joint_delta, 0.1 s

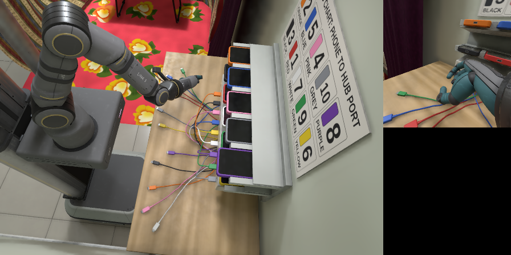R joints -25 22 -4 133 -40 -42 63, 425 264 98, 0 65 -76, 94 25 22, 13, tips 14 21 91, 15 58 91, 6 36 62. Torso joints 528. Base. Camera 459 -325 832, -1 46 -89, 99 10 4

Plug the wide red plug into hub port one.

R536523497424189490652501t500500500i500501500m500500500
